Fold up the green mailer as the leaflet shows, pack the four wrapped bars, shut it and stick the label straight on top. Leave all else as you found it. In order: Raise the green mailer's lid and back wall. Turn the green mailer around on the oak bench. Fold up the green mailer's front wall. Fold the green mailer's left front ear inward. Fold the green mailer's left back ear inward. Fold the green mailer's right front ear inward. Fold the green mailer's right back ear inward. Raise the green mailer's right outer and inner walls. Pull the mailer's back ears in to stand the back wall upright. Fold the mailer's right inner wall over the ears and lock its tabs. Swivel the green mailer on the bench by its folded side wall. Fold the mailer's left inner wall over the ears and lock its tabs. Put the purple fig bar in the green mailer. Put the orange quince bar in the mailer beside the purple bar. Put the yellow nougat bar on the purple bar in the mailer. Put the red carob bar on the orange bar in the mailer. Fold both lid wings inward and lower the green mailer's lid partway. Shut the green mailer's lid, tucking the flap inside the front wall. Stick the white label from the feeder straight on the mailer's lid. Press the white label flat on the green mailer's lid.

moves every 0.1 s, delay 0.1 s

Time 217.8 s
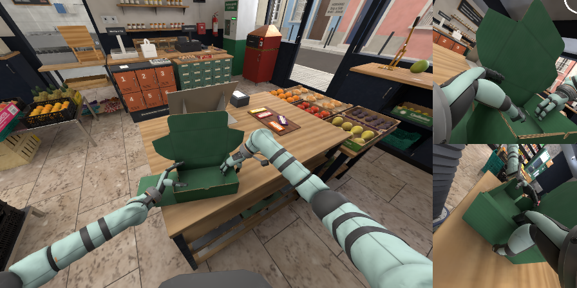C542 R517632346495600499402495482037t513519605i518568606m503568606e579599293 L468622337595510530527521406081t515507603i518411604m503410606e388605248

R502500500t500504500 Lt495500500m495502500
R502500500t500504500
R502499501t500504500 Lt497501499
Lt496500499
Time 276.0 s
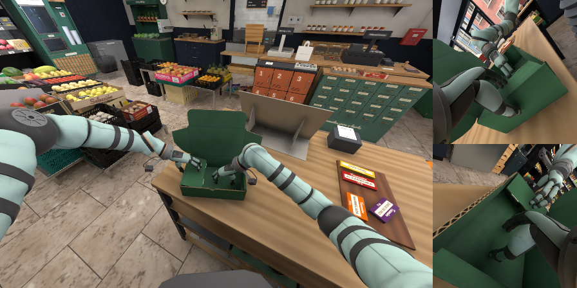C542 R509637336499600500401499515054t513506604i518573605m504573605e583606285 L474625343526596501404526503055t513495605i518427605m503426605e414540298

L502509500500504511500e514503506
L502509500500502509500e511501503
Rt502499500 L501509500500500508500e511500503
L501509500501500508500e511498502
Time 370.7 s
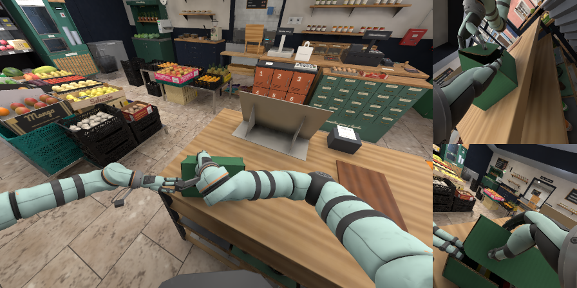C542 R484603330467589533504467594056t515505605i517572606m504575605e570589301 L454633324541591507410541486025t547413563i522381583m503370585e378572266

R500502504510500499500t498502500 Li501504504m499503501
R501502504509500500500 Lm499502500
R501501503506500500500 Lm499499498
Lm499501501
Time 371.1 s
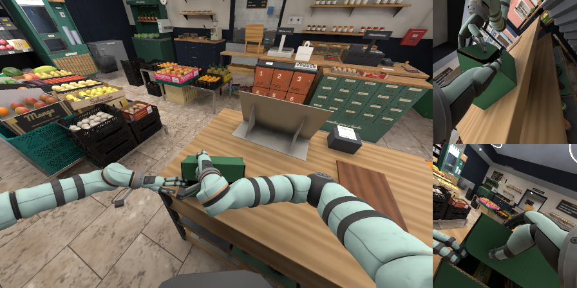C542 R484604331468583545504454589056t515506605i517574606m504575605e571590300 L454634323540591507410541485024t547413563i522379580m503373586e378572266

Lm499497497
Li501506507m499500501
Lm500498498
Lm500501503
Lm500499500
hold
Lm499502503
R501500501 Li500507508m499503504
hold
Rt498504500i500498500m500498500
hold
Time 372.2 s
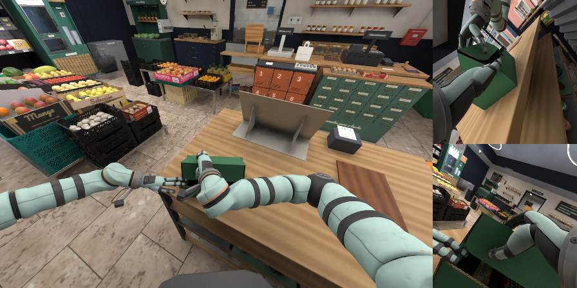C542 R484604331468582546504452588055t515506605i517573606m504574605e571590300 L454633323540591507410541485026t547413563i523379581m503371585e378572266

Ri500498500 Lm500503503
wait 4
Lm500503503
hold
Li500507507
Lm500503503
L500502500
L497499499i500507506
L495497499m500503503
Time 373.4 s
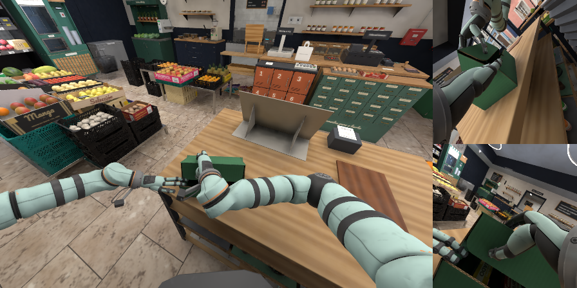C542 R484604331468582546504452588053t515507605i517571606m504573605e571590300 L454633324540591507410541485024t547413563i523380582m504373587e378572266

Rt498505500i500498500m500498500 Lm500502503
Li500504504
R500498499500500500500 L500498499500500500500i500503503
Rt498505499i500498499m500498499 Li500502503m500499500
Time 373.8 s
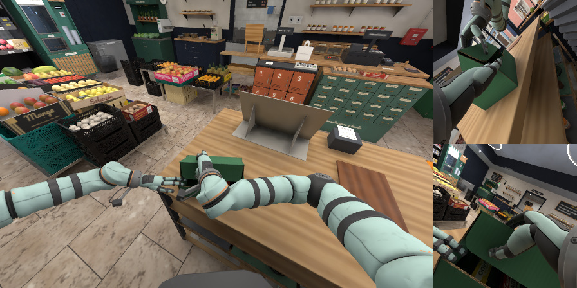C542 R484604331468582546504452588051t515507605i517570606m504572605e571590300 L453632323539592507410540485023t547413563i522383584m503373588e378571265

R501499500
Rt499505499i500497499m500497499 L500500499i500501501
Rt499507500i500496500m500496500 Lm500498498
Li500501501
R502499500501500500500t499508500 L500500498
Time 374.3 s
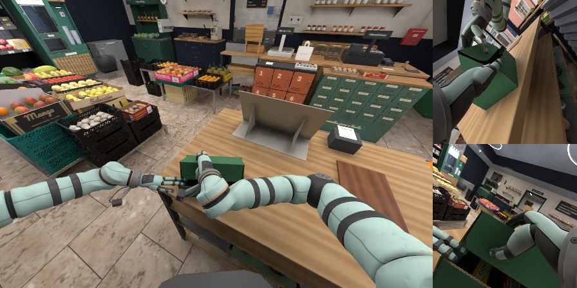C542 R484604331468583546504452588050t515508604i517569605m504571605e571590300 L453632323540592507410540485024t547413563i522382584m503371586e378571265

R502499501502500500500 L499499498i500500501m501500500
R502499501 L495497498
L491494499i500501501
L492495500m500499499
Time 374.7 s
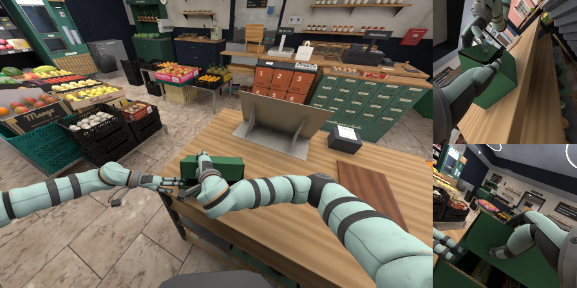C542 R484604331468582547504451587048t515509605i518568605m504570605e572590300 L452632323539592507410540485026t547413563i522380582m504370585e377570264

R502500500 L494499500i501500500
R502502499502500500500i500496500m500496500 L497502499i500501500
R501504497504500500500 L500504499
R501506496505500500500 L501503500i500501501
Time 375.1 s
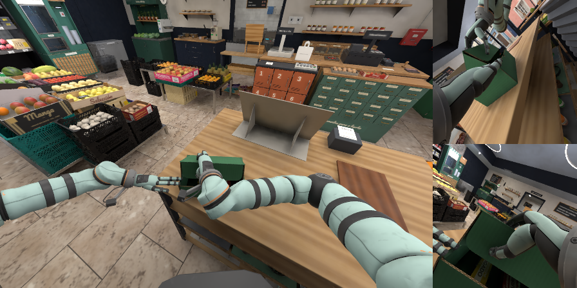C542 R485604331468581549504450586047t515510605i518568605m504570605e572590300 L449632323540592507410540485026t547413563i523379581m504370584e377570263

R501506496506500499500 L501502500500500501500i500503503m499501501
R501505497 Li500502502
R501504498501500500500 Li500503504
R501503499i499494499m499494499
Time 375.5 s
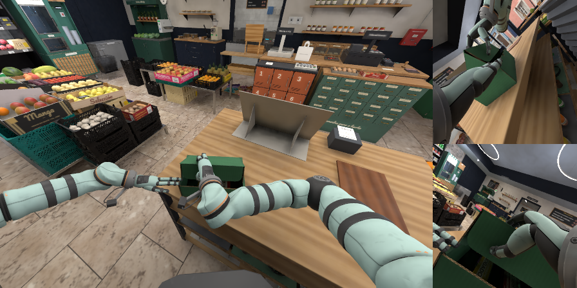C542 R485606331468578555503443582046t515512605i518570606m504571606e572592299 L449633323540591507410541485027t547413563i523378579m505369584e377571263

Li500503504m498502502
Li500505505
R501504498501500500500 L500500499i500505505m497503503
R501507497504500500500 L499500499i500505505m497504504
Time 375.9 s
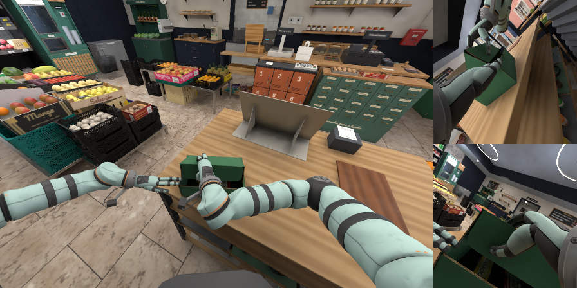C542 R485606331468577555504443582046t515512605i518570605m503572605e572592299 L449633323540591507410541485027t547413563i523378579m505369584e377571263

R501510496506500499500 L498501500
R501513495507500499500m500493499e499504498 L499503500i500505505
R501512496508501500500i500494500e498504498 L500504500i500505505
R501511496509500500500i500496500 Lm498504504
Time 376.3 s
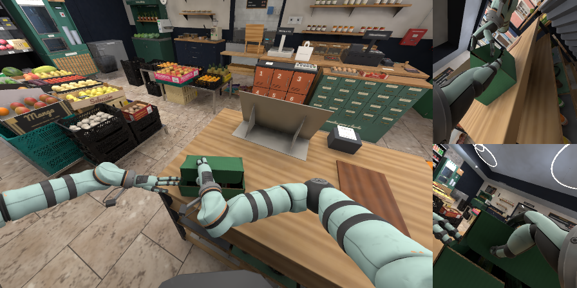C542 R484609329469572562503436577044t515512605i517568605m503570605e571594298 L448633323540591507410541485026t547413563i522379580m504369583e376571263

R502510497508500500500i500497500
R502508497507500500500t500505499m500497500 Lm498505506
R501505498505500500500
Li500504506
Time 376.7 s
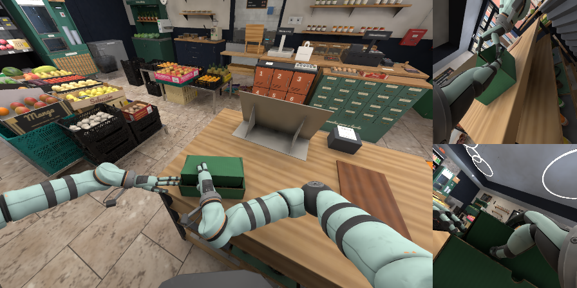C542 R485613328469564570503427568044t515511605i518567605m504569605e571596297 L448633323541591507410541485026t547413563i522380580m503369582e377571263

Lm498506507
hold
R501500500499500500500 Li501504505m499506508
R501498499492500500500 Li501504504m499507508
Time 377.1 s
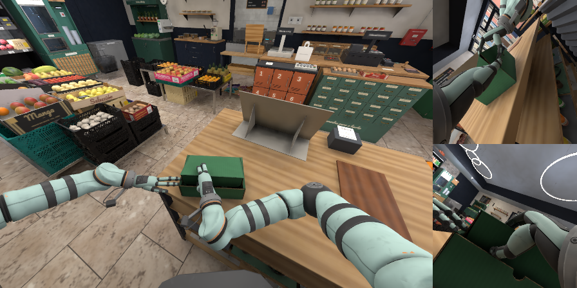C542 R485614328469563571503425567045t515511604i518568605m504570605e571596297 L448633323541591507410542485026t547413563i522380582m503369582e377571263

R501495499483501501500e501499501 Lm499508510
R501495500480502501500e500499501 Lm499510511
R501496500481502500500t500506500i500496500m500494499e498500500 Li501501500m499509510
R501498500482501499500
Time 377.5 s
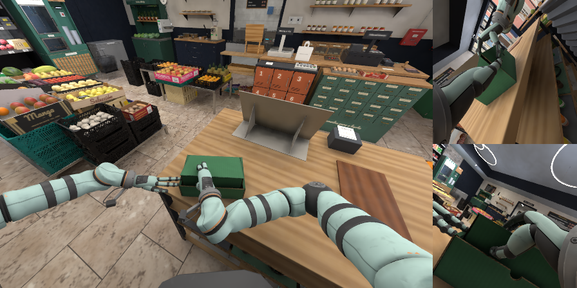C542 R484613327469576558504441580044t515511604i518566605m504570605e571596297 L448633323541591507410542485025t547413563i522383585m503369583e377571263

R500500500482501499500 Li501499499
R500501500481501499500t498504500i500499500m500495500 Li501499498
R501503500481501498500t498502500i500501500m500496500e494501501 Li501499498
R501505500482501498500t499501500 Li501499497m500509510
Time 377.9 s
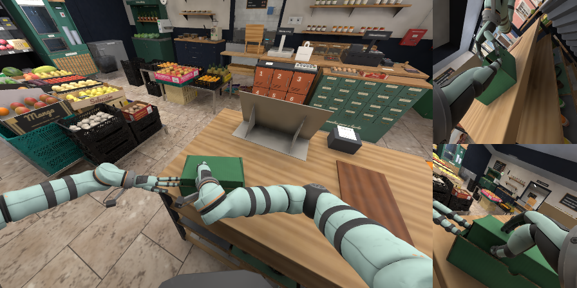C542 R484613327472589535505465594040t514513605i518564605m504569605e569597296 L448633323541591507410542485025t547413563i522383585m503369583e377571263

R501506500482501499500m499496500 L501502499i501499497
R501506501482500499500 Li501498496m500510510
R501505502484500498500t500499500i500502500m499499500 Li500498496
R500503502487500498500t500498500i500503500m500501500e495493505 Li500498495m499511511
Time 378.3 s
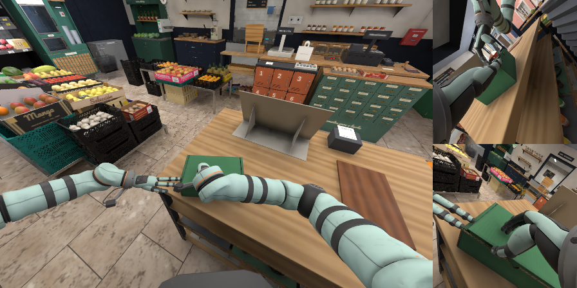C542 R484616326474596509505492600039t513514605i518565605m504566605e567597296 L448633323541591507410542485025t547413563i523382585m504369583e377571263

R500502502489500499500i500502500 Li500497494m499513512
R501502502492500498500t500498500m500502501 Li501497494
R501502501496500498500 Li501498495m500514513
R501502500498500499500m500503502 Li501498495m500513512
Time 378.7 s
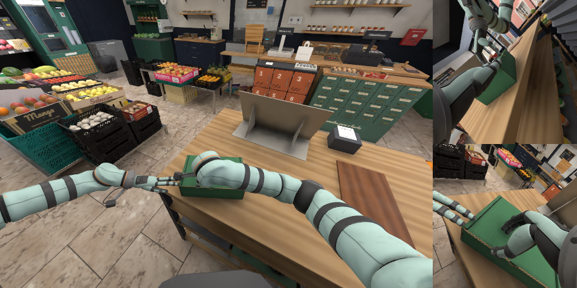C542 R484617327478597493505509600042t513512605i518567605m504566604e564595298 L448633323541591507410542485025t547413563i522381581m503370583e376571263

Li500500501
Rm499504502 Lm501513513
Rm499505503 Li499501504m501512512
Li499502503
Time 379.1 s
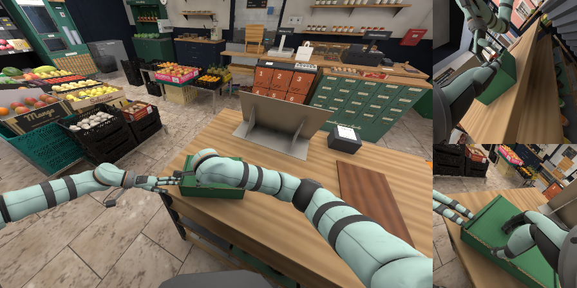C542 R484617327479597491505510599042t513511605i518567605m504565604e564594299 L448633323541591507410542485026t547413563i523379578m503370584e376571263

R501503499m499506503 Lm501514513
R501504500 Li500501501
Li500500501m501514514
Rm499507503 Lm501514514
Rm498508503 Lm501515514
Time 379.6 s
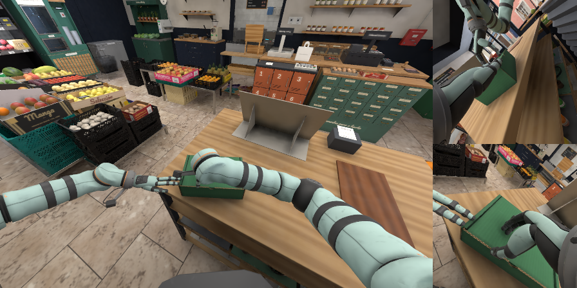C542 R484617328479597492505510599042t513511605i518567605m504565605e564594299 L448633324541591507410542485026t547413563i522379581m503370584e376571263

hold
Rm498509503 Lm501516514
Lm502515514
Rm499510503 Lm502515514
hold
Rm499511503 Lm502516515
hold
Rm499512502
R501505500
Li500499500m502515514
Rm499513503 Lm502516514
R501504500
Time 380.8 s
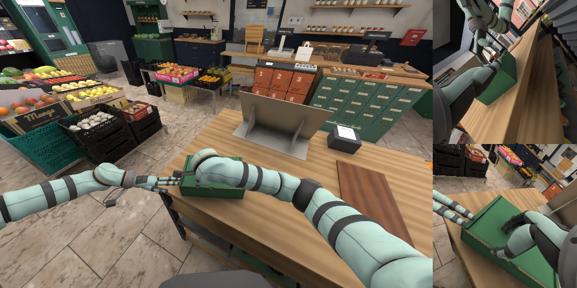C542 R484617328479597492505509599042t513511605i518567605m503566605e564594299 L448632324542591508411542485026t547413563i522379581m503371585e377571263

R501502500
R501499500m498513503
R503496501 L501501500
R505491501500500500500m499511501 L501497499
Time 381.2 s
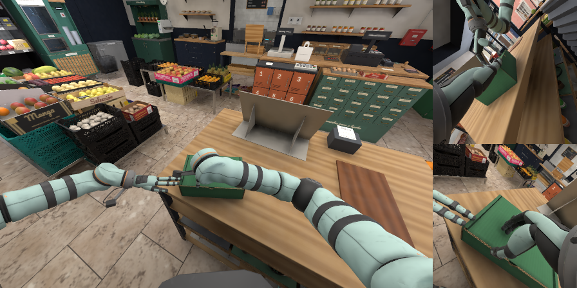C542 R484617327479597492505510599043t513511605i518567605m503567606e564594300 L448632324542591508411542485025t547413563i522380582m504371585e376571263

R510483500 L497491499
R516475498m501494499 L490484499i500500499
R528471496m501490498 L483477497
R540470496m501490498 L478472495m499492494
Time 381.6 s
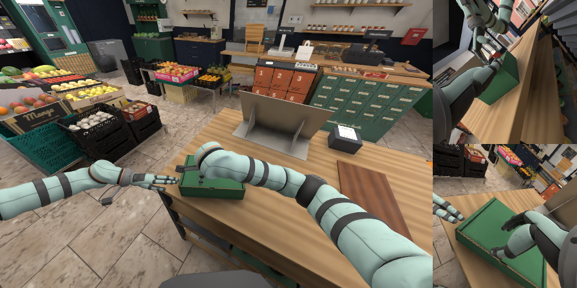C542 R487611327479597491505510599049t513511605i518567605m502579607e567591300 L446629323540591507410541485020t547413563i522380582m505382596e375567261

R547473496 L477472494i500500499m498488489
R549479496e542488493 L479476495i500500499m498487488
R534488497e528494492 L487484497m499494494
R514496499e510498497 Li501497496m500496496
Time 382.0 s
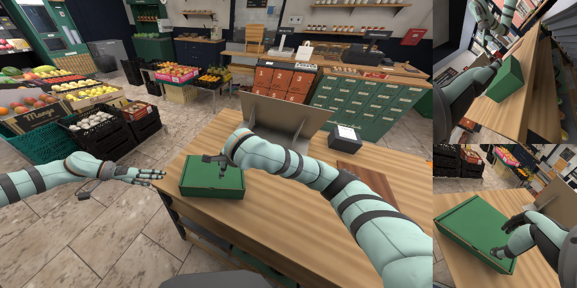C542 R507599325478597492505509599044t513511605i518567605m503568605e584584299 L435617321539592507409540485022t547413563i522383586m504375589e371559255

Re501499500
R500499500
L500499499i500497496
hold
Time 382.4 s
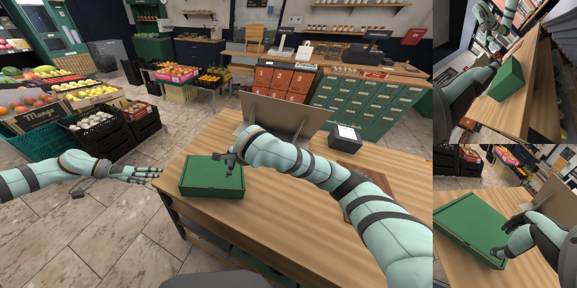C542 R510598325479597491505510599044t513511605i518567605m503568605e587583298 L434616321539592507409540485024t547413563i522382585m504371586e371558255

R502499498
R503499498
hold
hold
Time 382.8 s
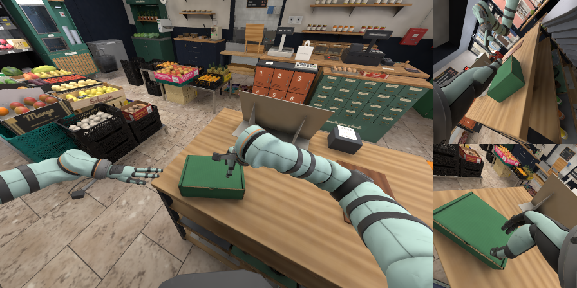C542 R511598325479597491505510599044t513511605i518567605m503568605e587583298 L434616321539592507409540485024t547413563i522382585m504371586e371558255

R506500501510498503500t500501500i500499500m500498500 L499495493500495501500
R512501503520496505500t500507500i500493500m500493500 L497492486499490502500
R515502502524495506500t500508500i500492500m500492500 L496491483499488503500
R516503503525495506500t500509499i500494500m500497500 L496491483499488503500
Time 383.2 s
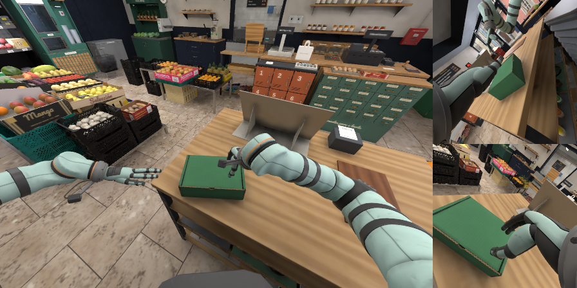C542 R513599326475597505502496600041t513512605i518565605m503566605e591590292 L433615318537592509410538478024t547413563i522382585m504371586e369555250

R515503504525496506500t500501500i500499500m500499500 L496492484499488502500
R514503505525496506500t500503500i500497500m500496500 L496493485499488502500
R514503505525495506500t500504499i500496499m500497499 L496492485499488502500
R514504505525494506500t501518495i500488497m500493498 L496492485499489502500
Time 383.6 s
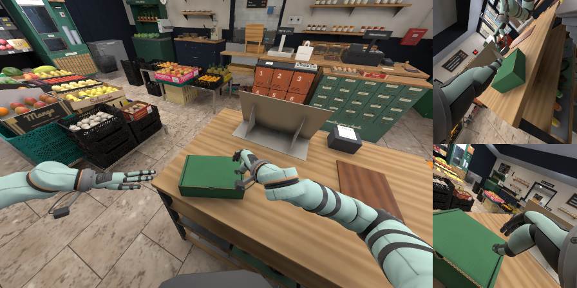C542 R519600330466586537497460592029t513519604i518560605m503561605e603599278 L430612312531594514415534460024t547413563i522382585m504371586e367546241

R514504505526494506500t500501500i500500501m500499500e525501463 L496492484499489502500
R514504504526495507500t501509498i500495499m500496500e517505464 L496492484499488503500
R514504504525495507500t499493502i500504501m500500501e508513463 L495492485498488503500
R512505504523495505500 L496493486499489502500
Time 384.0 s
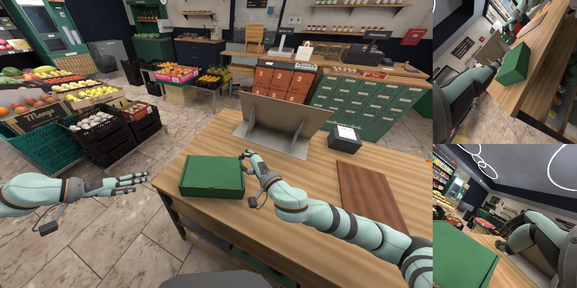C542 R524601334455564563496429570016t513527603i518554605m503557605e613600262 L428609306525595518422530445024t547413563i522382584m504371586e367538232

R507505502514496503500i500504501 L498495491500494501500
hold
hold
hold
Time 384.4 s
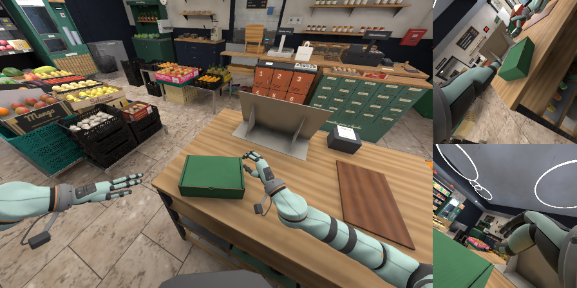C542 R527602336449547572497415553020t513523604i518556605m503556605e613606253 L427607302521596519428528437024t547413563i522382584m504371586e368533228

hold
L501498498500500500500
hold
R500498499
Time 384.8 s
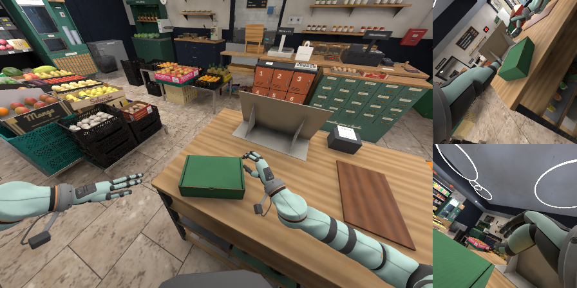C542 R527602336449547572497415553021t512522604i518557605m503556605e613606252 L427607302521596519428528437024t547413563i522382584m504371586e368533228

hold
hold
hold
Li500498497
Li500500499 B499504496
